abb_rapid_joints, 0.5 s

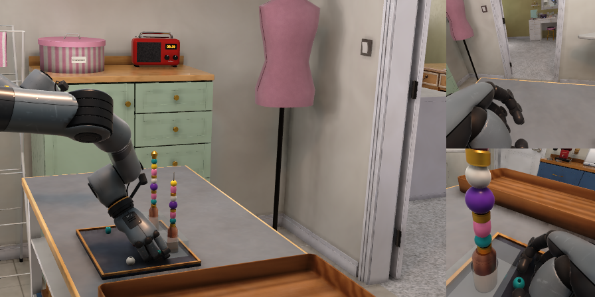R joints 84 31 -106 80 -122 81 -7, 582 -110 9, 43 8 -90, 8 -100 -5, 11, tips 17 27 108, 26 65 109, 6 43 75, -13 41 67. L joints 48 111 -72 138 32 -34 122, 530 293 213, 26 -42 -87, -86 -51 -1, 10, tips 17 -28 107, 26 -64 109, 6 -44 75, -13 -40 66. Torso joints 709. Base. Camera 78 -1494 640, 42 88 -23, 90 -43 4
T_ROB_R: MoveAbsJ [84.2,31.3,-105.7,80.4,-121.8,81.1,-7.2], vmax, fine, tool0;
T_ROB_R: g_MoveTo 10.9;
T_ROB_R: Set_thumb [17.5,27.1,108.0];
T_ROB_R: Set_index [25.6,65.3,108.8];
T_ROB_R: Set_middle [5.6,43.5,74.9];
T_ROB_R: Set_ring [-13.1,40.6,66.5];
T_ROB_L: MoveAbsJ [48.3,111.1,-71.6,137.8,32.5,-33.9,122.1], vmax, fine, tool0;
T_ROB_L: g_MoveTo 9.5;
T_ROB_L: Set_thumb [17.2,-28.0,107.4];
T_ROB_L: Set_index [25.5,-64.3,108.7];
T_ROB_L: Set_middle [5.6,-43.8,74.7];
T_ROB_L: Set_ring [-13.1,-40.4,66.4];
Set_torso [708.8];
Set_base [0.0,0.0,0.0];

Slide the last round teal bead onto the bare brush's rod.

T_ROB_R: g_MoveTo 1.4;
T_ROB_R: Set_thumb [17.6,32.5,107.9];
T_ROB_R: Set_index [25.2,55.8,108.8];
T_ROB_R: Set_middle [5.6,43.5,75.0];
T_ROB_R: Set_ring [-13.2,40.6,66.6];
T_ROB_L: g_MoveTo 9.8;
T_ROB_L: Set_thumb [17.2,-27.8,107.5];
T_ROB_L: Set_index [25.0,-64.4,108.6];
T_ROB_L: Set_middle [5.6,-43.8,74.5];
T_ROB_L: Set_ring [-13.2,-40.2,66.0];
